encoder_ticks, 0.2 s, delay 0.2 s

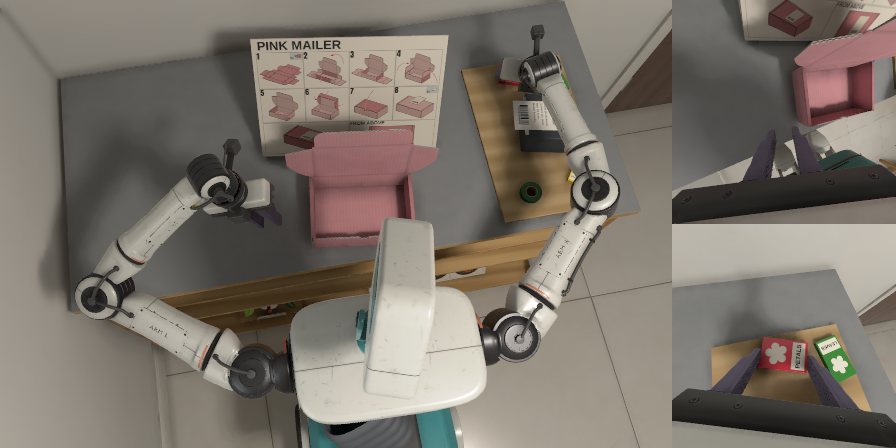R joints 108 44 -118 55 -86 59 -150, 698 -460 29, 47 -15 -87, -31 -95 0, 85. L joints 103 58 -70 114 -60 100 -121, 362 190 141, -2 -30 -95, -9 -95 31, 30. Torso joints 203. Base. Camera -81 110 1373, 32 -5 -95, -14 -99 0
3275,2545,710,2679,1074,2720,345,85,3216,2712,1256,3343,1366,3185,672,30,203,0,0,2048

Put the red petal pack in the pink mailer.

3274,2547,709,2683,1070,2715,351,72,3216,2711,1256,3342,1366,3186,672,30,203,0,0,2048
